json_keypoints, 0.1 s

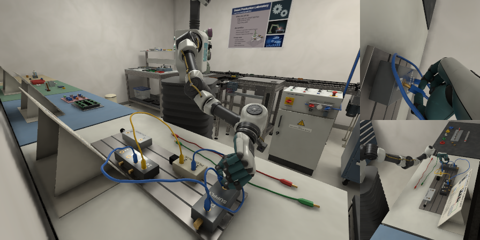R 319 -776 74, -67 -46 -58, 56 -83 0, 1, tips 18 35 107, 18 57 108, 6 45 63, -10 43 56, -22 42 51. Base. Camera 354 -1129 385, -35 86 -38, 93 38 0
{"arm": {"points": [400.1, -720.2, 143.4, 313.2, -766.9, 74.2, 325.1, -784.2, 74.2], "thumb": [18.1, 34.7, 106.8], "index": [18.4, 56.6, 108.4], "middle": [6.5, 44.8, 62.8], "ring": [-10.4, 42.8, 56.1], "little": [-22.4, 42.2, 51.0]}, "base": [0.0, 0.0, 0.000]}

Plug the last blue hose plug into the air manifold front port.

{"arm": {"points": [404.9, -716.2, 140.9, 318.2, -763.2, 71.8, 329.5, -779.7, 71.7], "thumb": [20.5, 53.7, 94.8], "index": [22.9, 38.2, 95.0], "middle": [6.5, 45.2, 62.4], "ring": [-10.5, 42.9, 56.2], "little": [-21.4, 41.8, 50.7]}}
